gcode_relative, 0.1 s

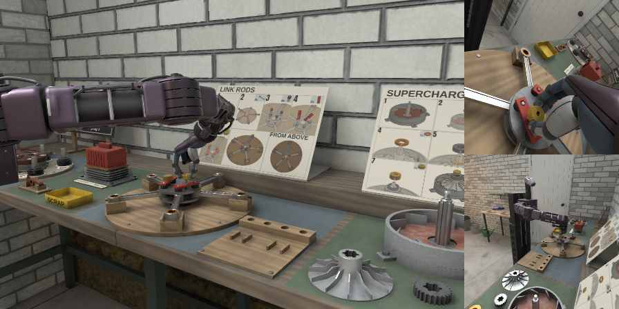R 522 -101 103, 0 0 -100, -42 91 0, 18, tips 12 23 104, 20 55 105, 5 53 105, -8 36 48, -18 35 44. Base. Camera -120 -917 384, 69 69 -22, 70 -71 -1

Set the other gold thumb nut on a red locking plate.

G91 G1 X-0.9 Y0.0 Z-3.0 A0.0 B0.0 C0.0 S3.6
M100 (little) -1.0 0.4 -0.5
